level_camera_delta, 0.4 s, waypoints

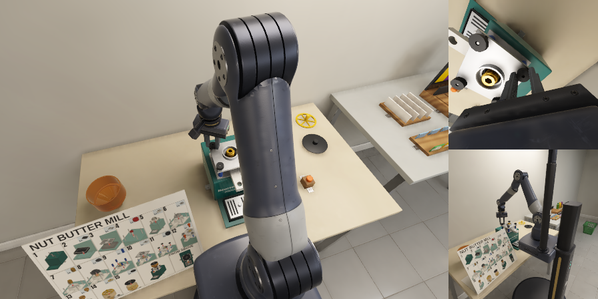R -41 626 501, 1 100 0, -96 1 29, 25. Base. Head -17 53. Camera 850, 0 80 61, 100 0 0

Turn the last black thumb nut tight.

R500500499501603500494 B500500500
